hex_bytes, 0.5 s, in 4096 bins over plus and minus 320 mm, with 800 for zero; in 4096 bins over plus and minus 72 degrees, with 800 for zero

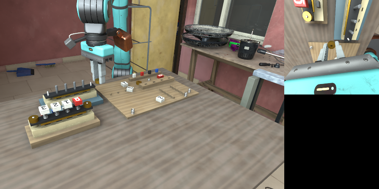R -135 289 651, 1 100 1, -76 0 64, 24. Camera 402, 2 47 88, 100 -5 0

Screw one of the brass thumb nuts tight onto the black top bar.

A7F9FA7B08048076BBD13
